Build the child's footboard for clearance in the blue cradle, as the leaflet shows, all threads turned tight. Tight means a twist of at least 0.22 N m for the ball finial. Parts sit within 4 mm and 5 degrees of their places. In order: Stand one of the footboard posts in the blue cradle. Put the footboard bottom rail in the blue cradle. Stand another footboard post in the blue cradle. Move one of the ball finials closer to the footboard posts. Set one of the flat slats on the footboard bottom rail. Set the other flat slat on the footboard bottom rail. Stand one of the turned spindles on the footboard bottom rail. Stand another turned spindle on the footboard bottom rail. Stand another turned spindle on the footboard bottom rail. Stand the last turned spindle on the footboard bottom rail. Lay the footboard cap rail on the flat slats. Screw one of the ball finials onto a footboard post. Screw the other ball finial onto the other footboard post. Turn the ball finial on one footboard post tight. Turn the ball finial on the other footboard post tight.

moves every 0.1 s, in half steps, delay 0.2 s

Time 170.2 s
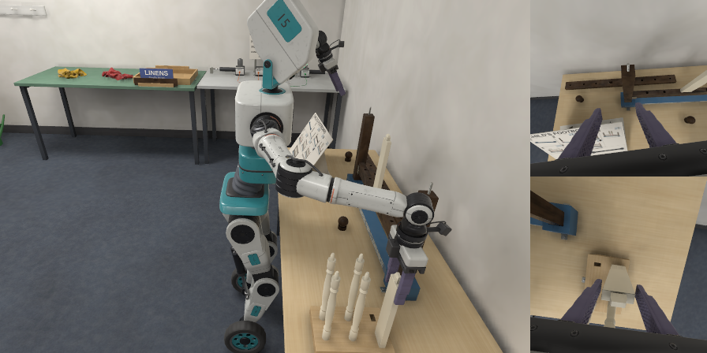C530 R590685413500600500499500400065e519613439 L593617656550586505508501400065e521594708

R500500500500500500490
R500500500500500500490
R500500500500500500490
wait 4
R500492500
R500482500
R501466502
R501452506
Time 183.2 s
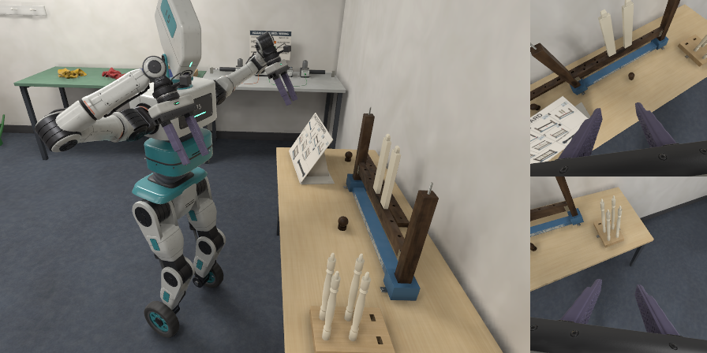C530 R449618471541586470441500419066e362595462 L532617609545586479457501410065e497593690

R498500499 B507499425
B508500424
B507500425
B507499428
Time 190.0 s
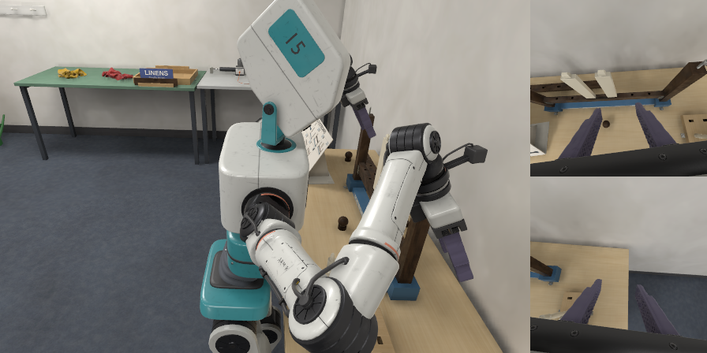C530 R591618370550587495490500400066e520595318 L592617531550586504508500400065e521594583

hold
hold
hold
hold
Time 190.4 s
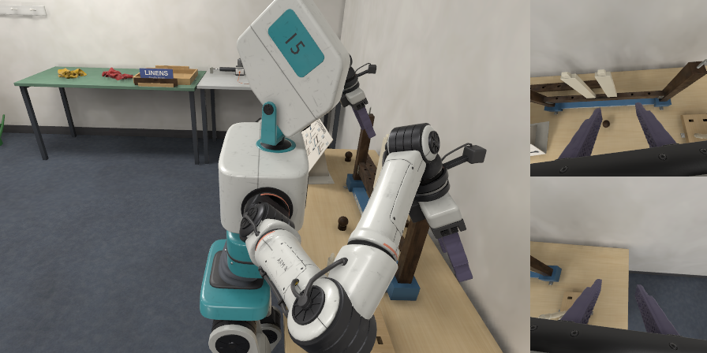C530 R591618370550587495490500400066e520595318 L592617531550586504508501400065e521594583

E508498
E531493
E564485
E596477
E618472
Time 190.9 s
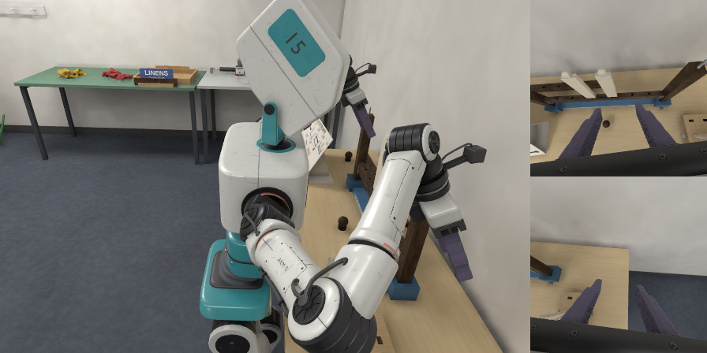C530 R591618370550587495490500400066e520595318 L592617531550586504508501400065e521594583

E625471
E615473
E590479
E555487
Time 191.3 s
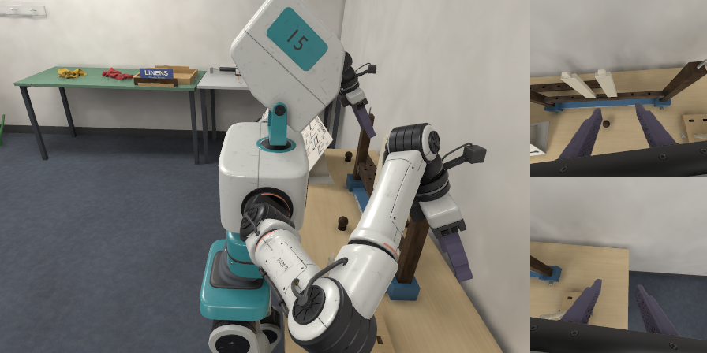C530 R591618370550587495490500400066e520595318 L592617531550586504508501400065e521594583

hold
hold
hold
hold
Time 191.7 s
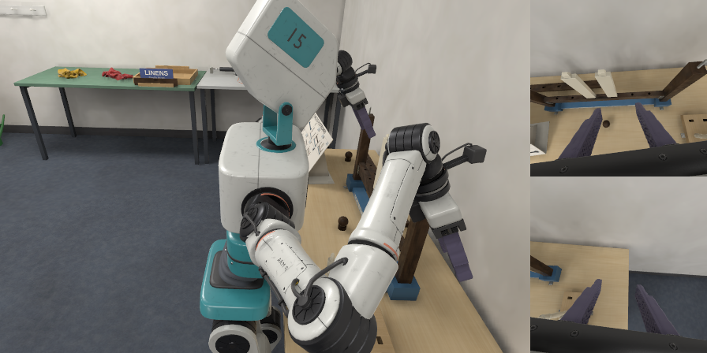C530 R591618370550587495490500400066e520595318 L592617531550586504508501400065e521594583

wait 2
L497504490501502503476
L495512479501504503500
L493522458502510505500
L488530442503514510500
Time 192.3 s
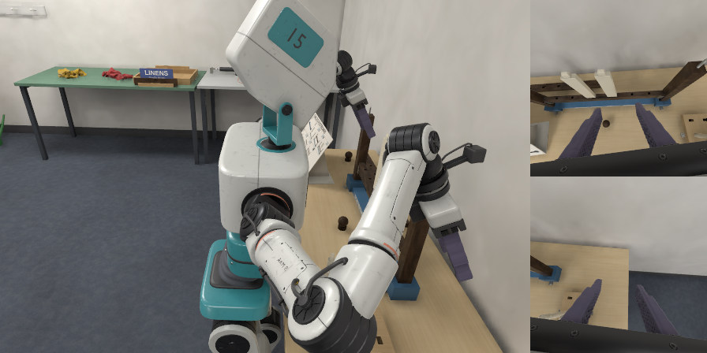C530 R591618370550587495490500400066e520595318 L592618530549587504507501400065e522593583

L485536428504516512500
L486540421504520512500
L486538421502520511500e538468470
L487538424500520511500e537468467
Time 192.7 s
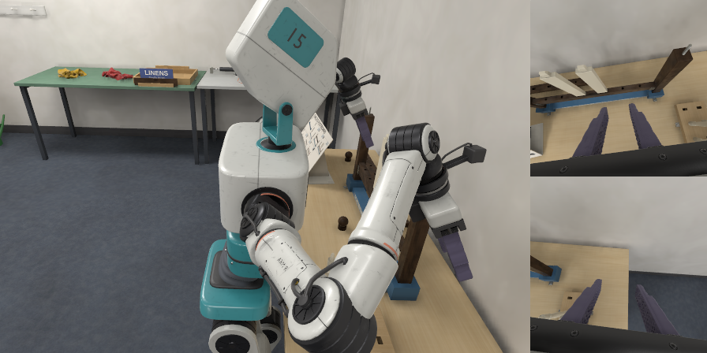C530 R591618370550587495490500400066e520595318 L589624518544590502498504400041e527589579

L488538422500522511500
L489538418498522510500
L492538417496524509500
L492538417496526509500
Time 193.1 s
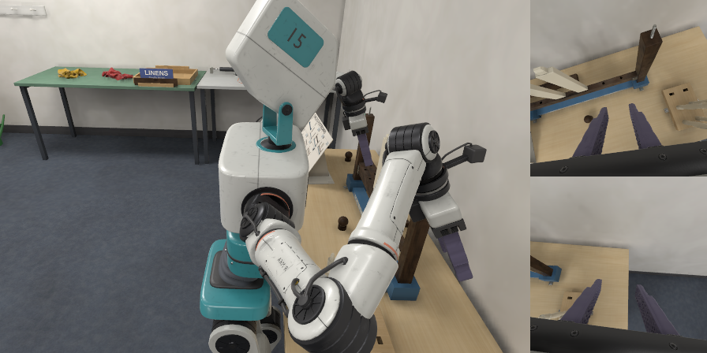C530 R591618370550586495490500400066e520595318 L586633500536593498482505402041e537582572

L490536421495526507500
L491536424495526502500e538496463
L489536425494524500500e533494466
L483536427492524499500
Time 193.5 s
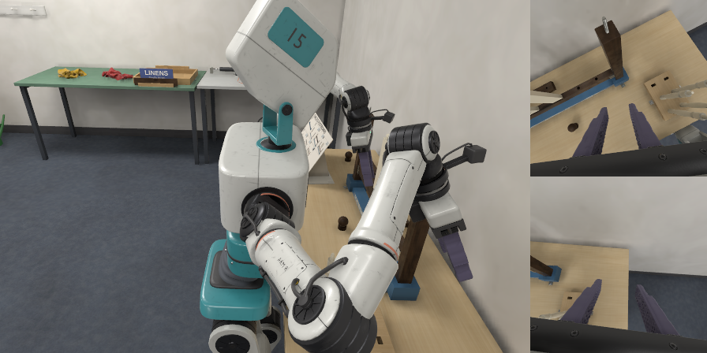C530 R591618370550587495490500400066e520595318 L584641482529595490463501407041e548579562

L479536427491524496500
L473538427490522492500
L467540425491520490500
L463542425491520490500
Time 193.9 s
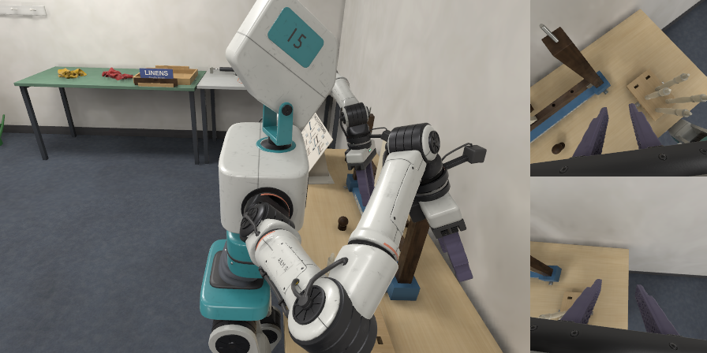C530 R591618370550587495490500400066e520595318 L581650465527594480447497415041e556579553

L462544432492518488500
L463542436494514489500e531494433
L468544440494512489500e529498425
L472546444494510489500e530508428
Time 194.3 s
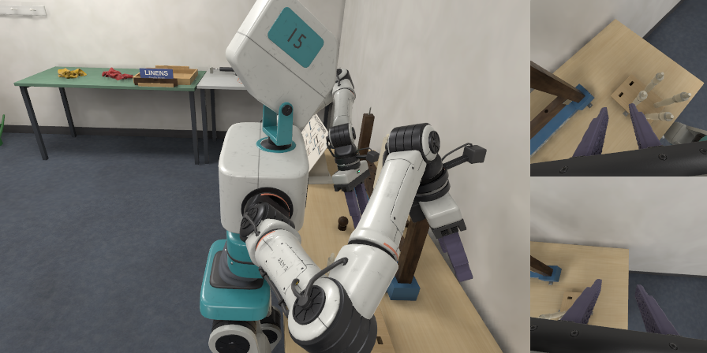C530 R591618370550587495490500400066e520595318 L573659449531591471434498425041e564579541

L482540459494508493500e523516442
L493532474497504497500
L501520486
L504512495
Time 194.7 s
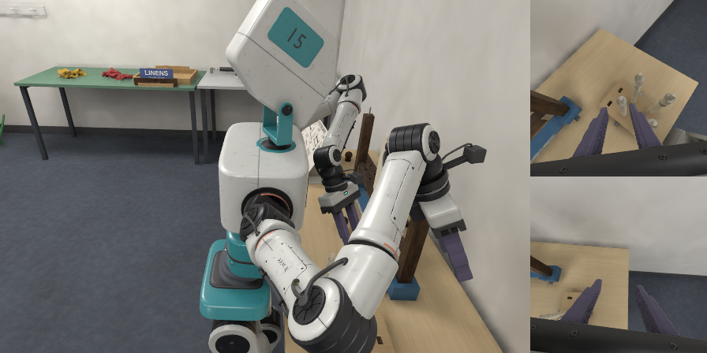C530 R591618369550587495490500400066e520595318 L567669437535587465429500430041e570580525

L503504499
hold
hold
L503506497
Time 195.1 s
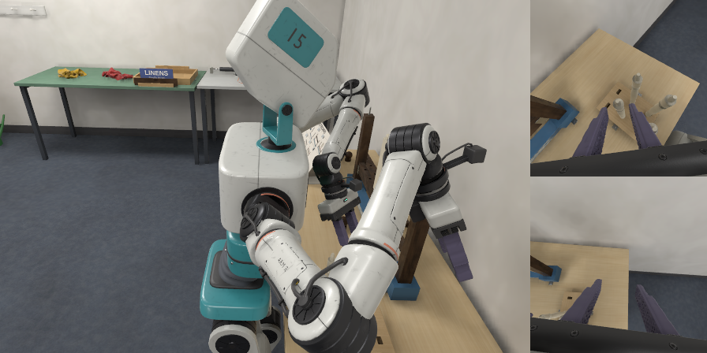C530 R591618370550587495490500400066e520595318 L567672435535587464428500430041e572582522

L507516494500502500500
L511530487
L515540482
L519548479
L521548480e515532474
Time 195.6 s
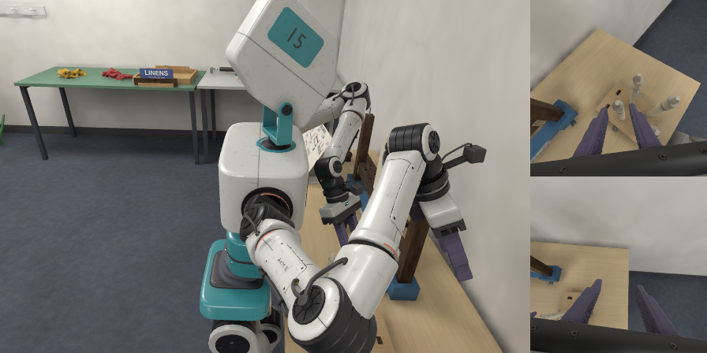C530 R591618370550587495490500400066e520595318 L569675434535587464428500431041e574585520

L515538484
L509526488
L504512495
L503502499
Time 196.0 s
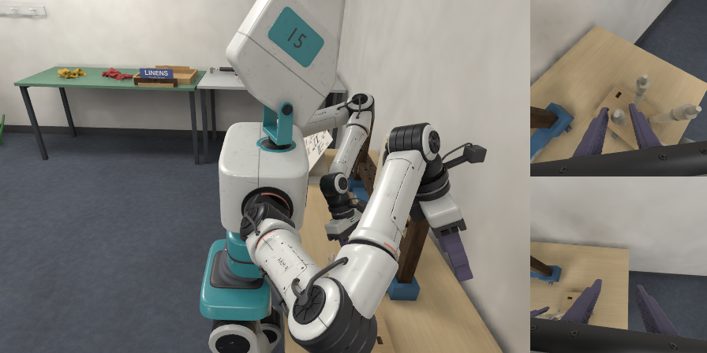C530 R591618370550587495490500400066e520595318 L572685429535587464428500431041e577592514

hold
hold
L499500502500500500460
hold
hold
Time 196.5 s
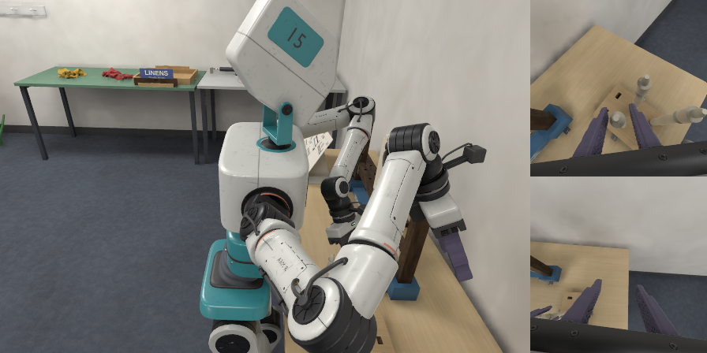C530 R591618370550587495490500400066e520595318 L573687429535587464428500431041e577594514

hold
hold
hold
hold
